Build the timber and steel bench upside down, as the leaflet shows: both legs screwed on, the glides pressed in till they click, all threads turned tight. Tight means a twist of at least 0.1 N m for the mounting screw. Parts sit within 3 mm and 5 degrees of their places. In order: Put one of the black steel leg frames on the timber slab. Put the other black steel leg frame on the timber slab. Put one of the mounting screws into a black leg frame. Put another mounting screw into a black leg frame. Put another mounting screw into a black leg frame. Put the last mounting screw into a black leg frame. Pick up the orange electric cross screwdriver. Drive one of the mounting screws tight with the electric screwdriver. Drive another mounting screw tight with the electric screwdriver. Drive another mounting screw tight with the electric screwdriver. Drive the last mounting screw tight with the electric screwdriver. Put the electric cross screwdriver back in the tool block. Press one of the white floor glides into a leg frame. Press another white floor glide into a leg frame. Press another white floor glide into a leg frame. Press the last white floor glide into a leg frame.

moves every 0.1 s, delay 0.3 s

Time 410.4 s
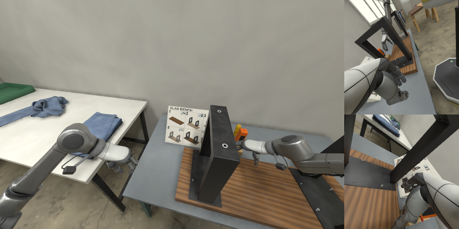C537 R595646343504600508430497571104t509490633i524610636m507612636r489613631e647540267 L448625315502600500401502488022t515468634i526430635m507431635r489456571e366616267 E498537

hold
R503503507500498500500t501505501i500499500m500497500r500497500 L493499493
R506505515500495500500t501508501i500495500m500493500r500493500 L484499486
R509502524499492500500t502511501i500493500m500490500r500490500 L475499478500501500500
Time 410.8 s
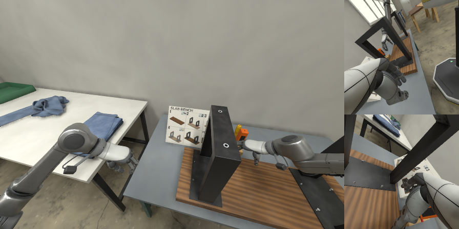C537 R596646344504600508430497571104t509490633i524610636m507612636r489613631e647540267 L449625316502600500401502488022t515468634i526430635m507431635r489456571e367616268 E498537

R513495532498490500500t502510500i501495499m500489500r500490500 L469499472
R514483538498487500500t502509500m500490500r500490500 L465497466500501501500
R515473540498486500500t501503500i500496499m500495500r500495500 L464496463500501501500e483487446
R516465540498485500500t500503500i500493500m500495500r500495500 L464496461e488487443
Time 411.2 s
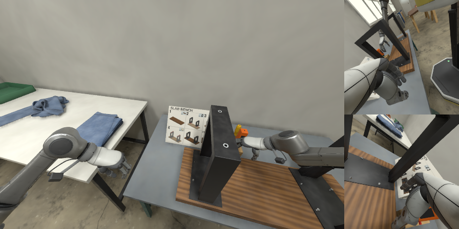C537 R600647354503600507422498563084t511502634i524601637m506602636r489603631e646542275 L439625307502600500401502488022t515468634i526430635m507431635r489456571e360614255 E498537

R516463538497485500500t500503500i500497500m500496500r500496500 L463496460499501501500e492487441
R515467535497485500500i500497500 L463496460499502501500
R515474533497486500500t500501500i500501500m500499500 L463496460
R515486527497488500500t500505500i500497500m500498500 L466496465
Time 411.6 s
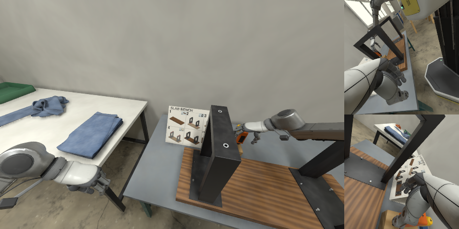C537 R607634371501600504410499544072t511507634i525595636m506595636r489595631e640540287 L424623292501600501401501489022t515468634i526430635m507431635r489456571e355608229 E498537

R513496520498491500500t500500499i500499500m500500499 L470497471
R510503513499494500500t500501500i500501500m500499500 L478498479
R506504508499496499500t500498500i500500499m500501500 L485499485499500502500
L492499492
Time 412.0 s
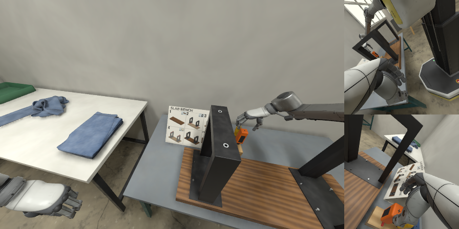C537 R613627383499600501404499527066t512511634i525594636m506592635r489594631e633544300 L410621277501600501400502491022t515468634i526430635m507431635r489456571e357604206 E498537

R501501500
R500500499500500500500
hold
hold
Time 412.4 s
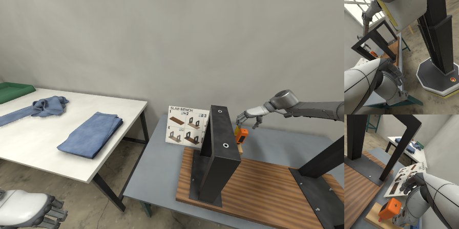C537 R615628385500600500403500524068t512509634i525594635m506593635r489594631e630547304 L405621273500600500400500491022t515468634i526430635m507431635r489456571e358602200 E498537

hold
hold
hold
L501500499
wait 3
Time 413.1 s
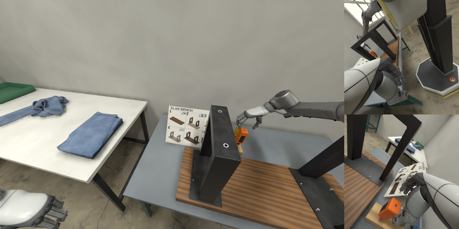C537 R615628385500600499403500524068t512509634i525594635m506593635r489594631e630547304 L405621273500600500400500491022t515468634i526430635m507431635r489456571e358602201 E498537

R500506498
R500515498
R500524499501500500500
R500530499
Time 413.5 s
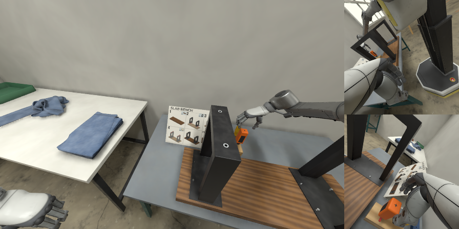C537 R615629385500600499403500524068t512509634i525594635m506593635r489594631e630548304 L406621273500600500400500491022t515468634i526430635m507431635r489456571e358602201 E498537

R499533499
R500532499
R500526499
R500520499
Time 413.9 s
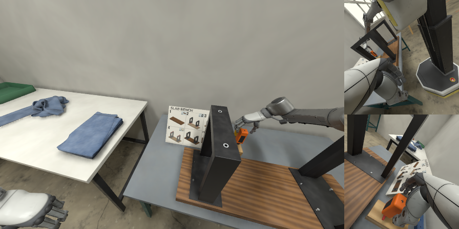C537 R615642385499600500403499524068t512509634i525594635m506593635r489594631e629555306 L406621273500600500400500491022t515468634i526430635m507431635r489456571e358602201 E498537

R499514499
R499509499
R500504499
hold
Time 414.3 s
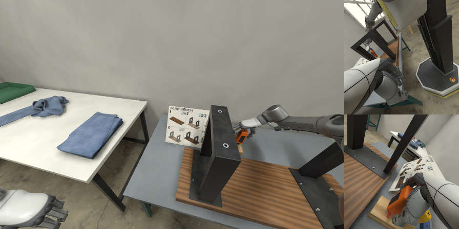C537 R615651385499600500403499524068t512509634i525594635m506593635r489594631e627563308 L406621273500600500400500491022t515468634i526430635m507431635r489456571e358602201 E498537

hold
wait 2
Rt500501500i500497501m500498500r500498500
Rt501504500i500494501m500495500r500495500
hold
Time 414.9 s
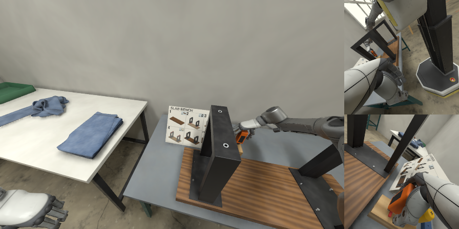C537 R615653385500600500403500524068t512509634i525594635m506593635r489594631e627563308 L406621273500600500400500491022t515468634i526430635m507431635r489456571e358602201 E498537

Rt501504500i500496500m500495500r500495500
Rt501504500i500496500m500495500r500495500
Rt501504500i500495500m500495500r500495500
Rt501504500i500495500m500495500r500495500
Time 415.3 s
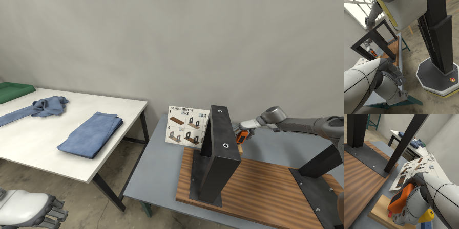C537 R615653385500600500403500524059t512513634i525588636m506588635r489589631e627563308 L406621273500600500400500491022t515468634i526430635m507431635r489456571e358602201 E498537

Rt501504500i500494500m500495500r500495500
Rt501504500i500494500m500495500r500495500
Rt501504500i500493500m500495500r500495500
Rt501504500i500498499m500495500r500495500
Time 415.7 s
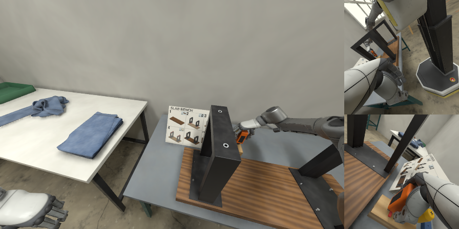C537 R615653385500600500403500524048t513517634i525582636m506582635r489582631e627563308 L406621273500600500400500491022t515468634i526430635m507431635r489456571e358602201 E498537

Rt501504500m500495500r500495500
Rt501504500m500500499r500495500
Rt501514497i499490498m500495498r500495500
Rt503529492i498481496m500490497
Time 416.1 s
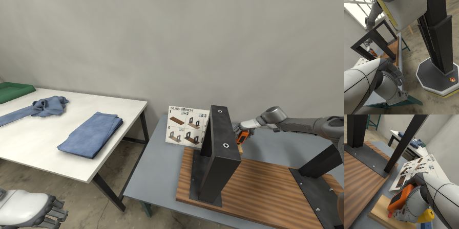C537 R615653385500600500403500524040t514521634i525578635m506577636r489576631e627563308 L406621273500600500400500491022t515468634i526430635m507431635r489456571e358602201 E498537

Rt504540485i498475493m500486496r500493498
Rt504539486r500492498
R500496499t504541484i498475492m499485495
R500493499t504540484r500494498
R500487499t504541484r500494498
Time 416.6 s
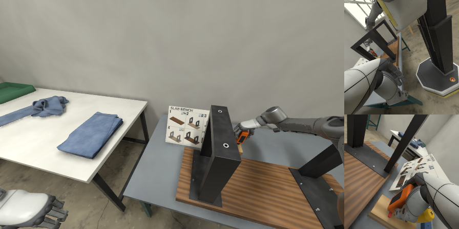C537 R615653385500600500403499524036t514524634i525576635m507577635r489573632e627563308 L406621273500600500400500491022t515468634i526430635m507431635r489456571e358602201 E498537

R500482499t504540484
R500477498t504541484
R499471499t504541484 L499500499
R499466499t504541484
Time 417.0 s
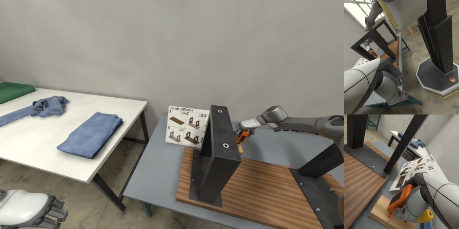C537 R615650385500600500403500524036t514524634i525575635m506576635r488571631e628561307 L406621273500600500400500491022t515468634i526430635m507431635r489456571e358602200 E498537

R499465499t504541484e501476498
R499469499t504541484e500481499 Le500503503
R499476499t504541484r501495499
R500486499t504541484
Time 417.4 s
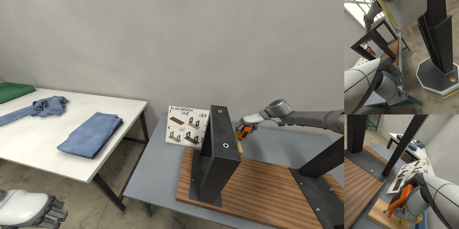C537 R615638385500600500403500524036t514524634i525575635m506576635r488571631e630552305 L406621273500600500400500491022t515468634i526430635m507431635r489456571e358602201 E498537

Rt504541484
Rt504541484r501494498
Rt504541484
R498498498500499500500t503541484
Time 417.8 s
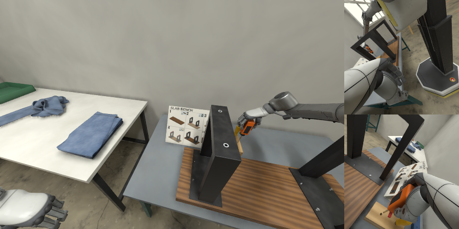C537 R615630385500600500403500524036t514524634i525575635m506576635r488571631e630548304 L406621273500600500400500491022t515468634i526430635m507431635r489456571e358603201 E498537

R491497493500497499500t503541484
R483496487500495499500t503541484
R475495479500492500500t503541484
R470496471500489500500t503541484
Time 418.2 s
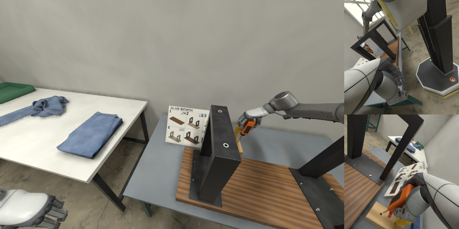C537 R615630384500600500403500523036t514524634i525575635m506576635r489571631e630547303 L406621273500600500400500491022t515468634i526430635m507431635r489456571e358603201 E498537

R467497463499487499500t503541484
R466500457499487499500t503541484i497475492
R465502455499488500500t503541484
R465503455499489500500t503541484e506491488
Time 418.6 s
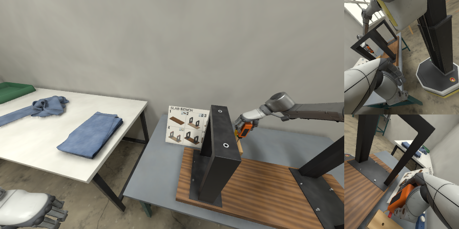C537 R604629375501600500400501509036t514524634i525575635m506576635r489571631e633541298 L406621273500600500400500491022t515468634i526430635m507431635r489456571e358603201 E498537

R461503460499492500500t503541484r500495499e502491494
R457503466499495501500t503541484e500494498
R457502477499497501500t503541484e495498507
R461500488t503541484r501494498e492498512
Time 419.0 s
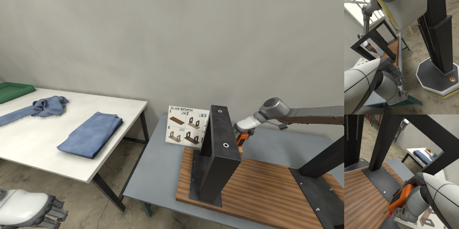C537 R589631356503600500400503493036t514524634i525575635m506576635r489571631e636537293 L406621273500600500400500491022t515468634i526430635m507431635r489456571e358603201 E498537

R470498496t503541484
R480498499t503541484
R490498499t503541484
Rt503541484
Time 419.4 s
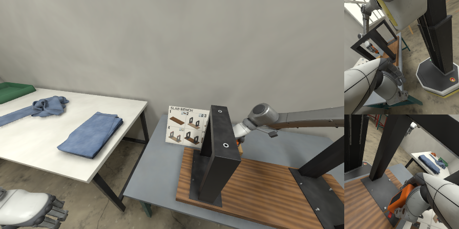C537 R572632349503600499401503489036t514524634i525575635m506576635r488571631e634535296 L406621274500600500400500491022t515468634i526430635m507431635r489456571e359603201 E498537

Rt503541484m500486495
Rt503541484r501495499
R500499499t503541484
R500501499t503541484m499486496
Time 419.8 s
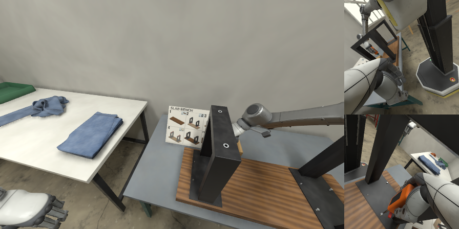C537 R568632349503600499401502489036t514524634i525575635m506576635r488571631e633535297 L406621273500600500400500491022t515468634i526430635m507431635r489456571e359603201 E498537

R500504500t502541484r500494498
R500507500500501500500t502541484
R500509500t502541484
R500508500500500500500t502541484
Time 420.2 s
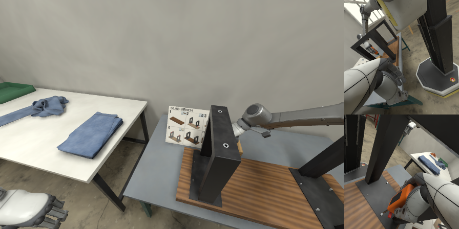C537 R568633349502600499401502489036t514524634i525575635m507576636r489571632e633536298 L406621273500600500400500491022t515468634i526430635m507431635r489456571e359603201 E498537

R500506499t502541484
R500504499t502541484
R500502499t502541484
Rt502541484
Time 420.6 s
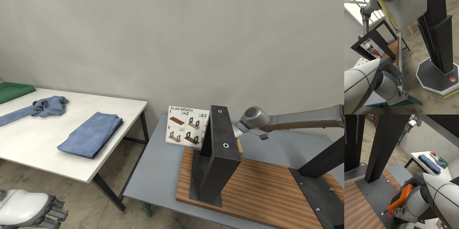C537 R568637349502600498401502490036t514524634i525575635m506576636r488571631e633539299 L406621273500600500400500491022t515468634i526430635m507431635r489456571e359603201 E498537

Rt502541484
Rt502541484
Rt502541484
Rt502541484
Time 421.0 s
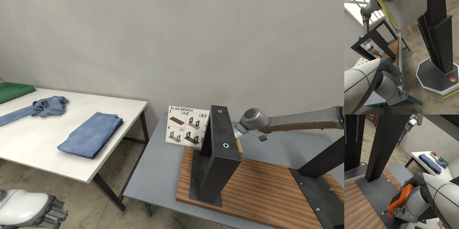C537 R568639349502600499401502490036t514524634i525575635m506576636r488571631e633539299 L406621273500600500400500491022t515468634i526430635m507431635r489456571e359603201 E498537

R500501499t502541484
R500504499t502541484
R500507499t502541484
R501509499t502541484
R501508499t502541484r501495499
R502506499t505541484
Rt505541484r500494498
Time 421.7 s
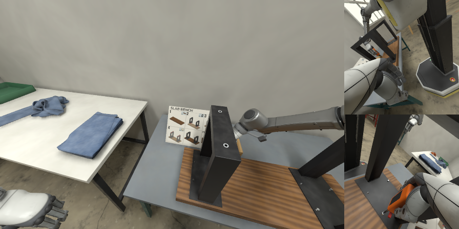C537 R568640350502600499401502490036t514524634i525575635m506576636r488571631e633540300 L406621274500600500400500491022t515468634i526430635m507431635r489456571e359603201 E498537

R502505499t505541484
Rt505541484
Rt505541484
R501504498t505541484r501495499
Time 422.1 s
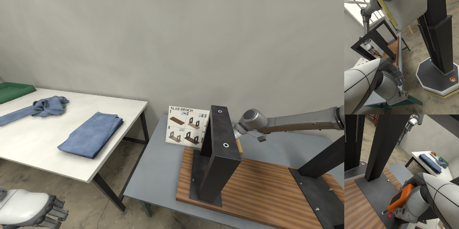C537 R568640350502600499401502490036t514524634i525575635m506576636r488571631e633540300 L406622274500600500400500491022t515468634i526430635m507431635r489456571e359603202 E498537

Rt505541484
Rt505541484
Rt504541484r501494498
R502504498t504541484
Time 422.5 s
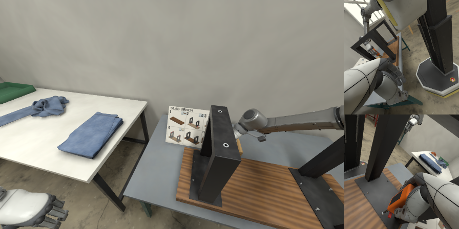C537 R568640350502600499401502490036t514524634i525575635m506576636r488571631e632540301 L406621274500600500400500491022t515468634i526430635m507431635r489456571e359603202 E498537

Rt504541484
R501504499t504541484
R501504499t504541484
Rt504541484
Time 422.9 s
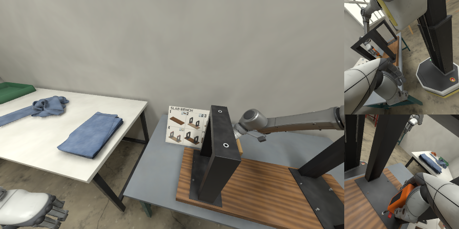C537 R568640349502600499401502490036t514524634i525575635m506576636r488571631e633540300 L406621274500600500400500491022t515468634i526430635m507431635r489456571e359603202 E498537

Rt504541484
R501504499t505541484
Rt505541484
R501504499t505541484
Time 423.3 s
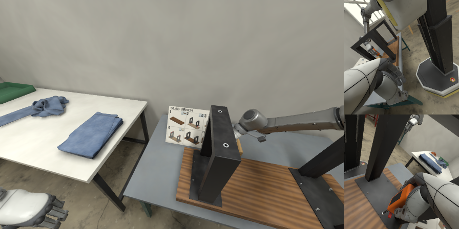C537 R568640349502600499401502490036t514524634i525575635m506576636r488571631e632541300 L406621274500600500400500491022t515468634i526430635m507431635r489456571e359603202 E498537

Rt505541484
R502504498t505541484
Rt505541484
Rt505541484
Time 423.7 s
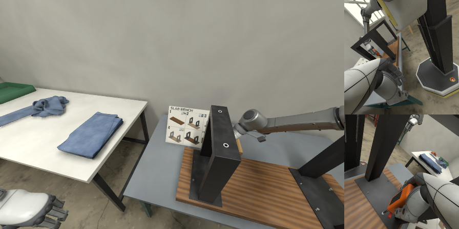C537 R568641350502600499401502490036t514524634i525575635m506576636r488571631e632541301 L406621274500600500400500491022t515468634i526430635m507431635r489456571e359603202 E498537

R501504499t505541484
Rt505541484
R501505499t505541484
Rt505541484
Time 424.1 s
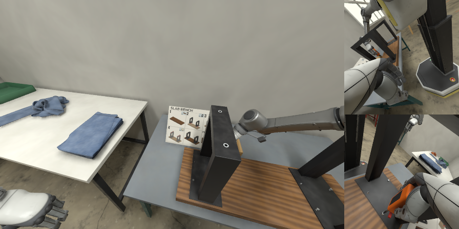C537 R568641349502600499401502490036t514524634i525575635m506576636r488570631e632541300 L406621274500600500400500491022t515468634i526430635m507431635r489456571e359603202 E498537

Rt505541484
Rt505541484
Rt505541484
Rt505541484
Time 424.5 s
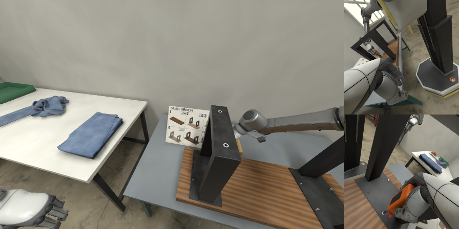C537 R568641350502600499401502490036t514524634i525575635m506576636r488570631e632541301 L406621274500600500400500491022t515468634i526430635m507431635r489456571e359603202 E498537

Rt505541484
Rt505541484
R502505499t505541484
Rt505541484
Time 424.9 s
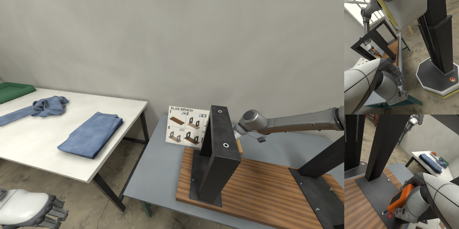C537 R568641349502600499401502490036t514524634i525575635m506576636r488570631e632541301 L406621274500600500400500491022t515468634i526430635m507431635r489456571e359603202 E498537

Rt505541484
Rt505541484
Rt505541484
R501505498t505541484
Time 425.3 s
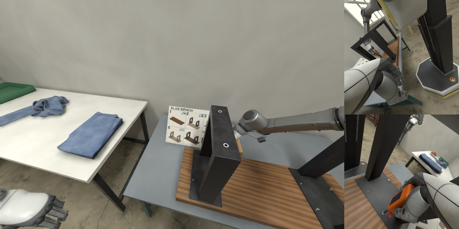C537 R568641350502600499401502490036t514524634i525575635m506576636r488570631e632541301 L406621274500600500400500491022t515468634i526430635m507431635r489456571e359603202 E498537

Rt505541484
Rt505541484
Rt505541484
Rt505541484
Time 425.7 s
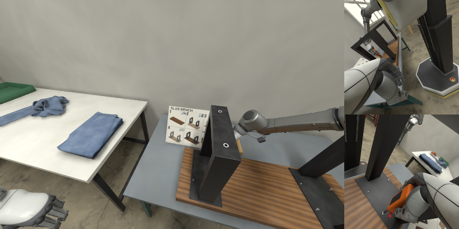C537 R568641349502600499401502490036t514524634i525575635m506576636r488570631e632541301 L406621274500600500400500491022t515468634i526430635m507431635r489456571e359603202 E498537

Rt505541484
Rt505541484
R502505499t505541484
Rt505541484
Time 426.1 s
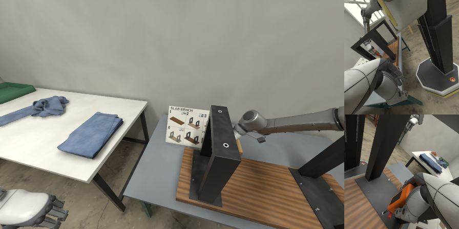C537 R568642349502600499401502489036t514524634i525575635m506576636r488571631e632541301 L406621274500600500400500491022t515468634i526430635m507431635r489456571e359603202 E498537

Rt505541484
Rt505541484
R501505499t505541484
Rt505541484
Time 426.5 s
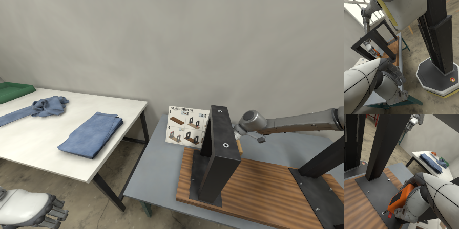C537 R568642349502600499401502489036t514524634i525575635m507576636r488571631e632541301 L406621274500600500400500491022t515468634i526430635m507431635r489456571e359603202 E498537

Rt505542484i497477492m499487495r500495499
Rt505542484
Rt505542484
Rt505542484
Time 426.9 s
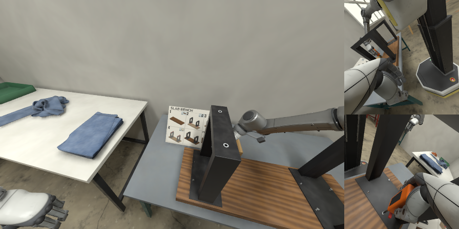C537 R568642350502600499401502488036t514523634i526574635m507576636r489569631e632542301 L406621274500600500400500491022t515468634i526430635m507431635r489456571e359603202 E498537

Rt505542484r500499500
Rt505542484
Rt505542484
Rt505542484
Rt505542484r501500500
R502504499t505542484
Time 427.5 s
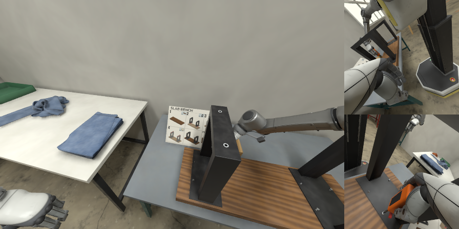C537 R568642350503600499401502488036t514523634i526574635m507576635r489568631e632542301 L406621274500600500400500491022t515468634i526430635m507431635r489456571e359603202 E498537

R502500499t505542484
R502495498t505542484r500498500
R501487498t506542484m499486495
R502478496500501500500t506542484i497476492r500499500
R503468489500497501500t505541484r500500499
R505463479501491500500t504541484r500501500
R509470471500486500500t505541484m499486495r500499500
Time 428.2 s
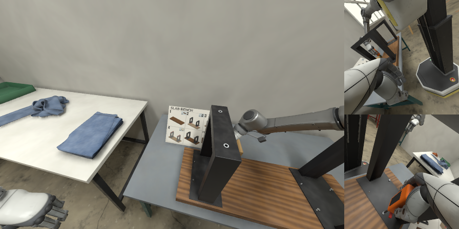C537 R568641348503600498401502488036t514524634i525575636m507577636r488568632e632539298 L406621273500600500400500491022t515468634i526430635m507431635r489456571e358603200 E498537

R511470468500483500500t505541484r500496499
R511469465499482500500t504541484r501498499
R510469464499481500500t505541484r501501500
R509469464499481500500t505541484r501501500
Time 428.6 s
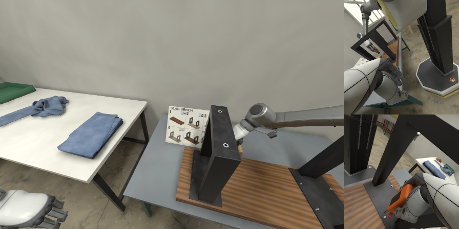C537 R571627340502600499404502473036t514524634i525575636m507577636r488568631e637532290 L406621274500600500400500491022t515468634i526430635m507431635r489456571e359603201 E498537

R508470465499481500500t504541484r500498499
R505471466499481500500t504541484r500497499
R503472467499480499500t504541484
R501473468499480499500t504541484e501491489
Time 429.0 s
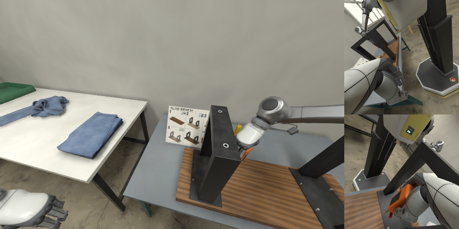C537 R575614325502600500415502448036t514524634i526575636m507577636r489568631e641527279 L406621274500600500400500491022t515468634i526430635m507431635r489456571e358603201 E498537

R500474469499481500500t504541484r500499500e500491490
R497474469498481500500t504541484
R495475470499481500500t504541484
R492477472499481500500t504541484r501500500
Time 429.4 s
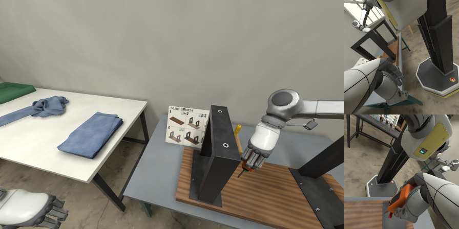C537 R576603312502600501433502426036t514524634i525575636m507577636r488567631e642524272 L406621274500600500400500491022t515468634i526430635m507431635r489456571e358603201 E498537

R489479474499481500500t504541484
R485480476499481499500t504541484
R483482477499481499500t504541484r500499500
R479484479499481500500t504541484
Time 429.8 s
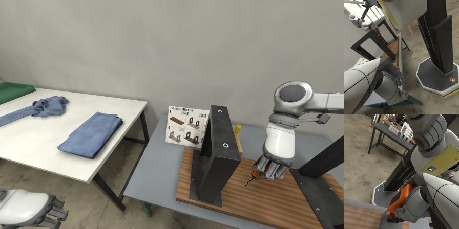C537 R573593300501600502456502410036t514524634i525575636m507577636r488568631e642522271 L406621274500600500400500491022t515468634i526430635m507431635r489456571e358603202 E498537

R476486481499481501500t504541484e482485527
R472489484499481500500t504541484r500501500e476482535
R469492487499481500500t504541484e470483541
R465495490499481501500t504541484e462484546
